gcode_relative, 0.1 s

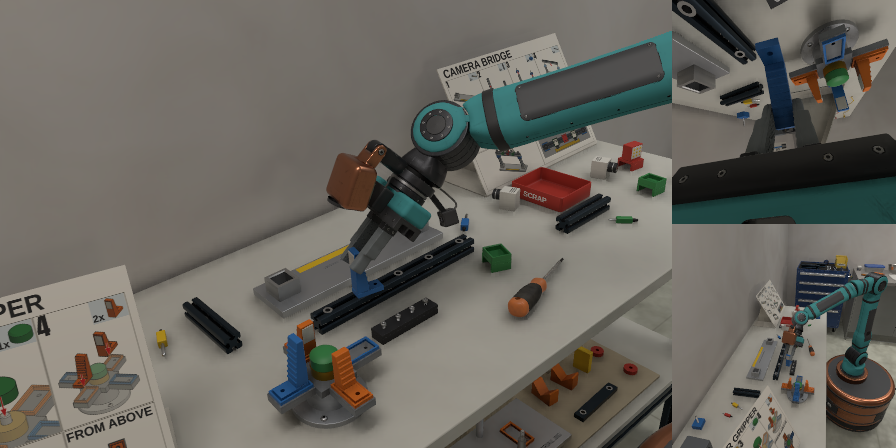R 527 510 146, 14 70 -70, -98 18 -1, 21. Camera -116 944 620, 75 -47 -47, -57 -81 -9

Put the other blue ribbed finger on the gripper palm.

G91 G1 X-14.4 Y14.3 Z-1.7 A0.2 B0.0 C2.1 S0.0
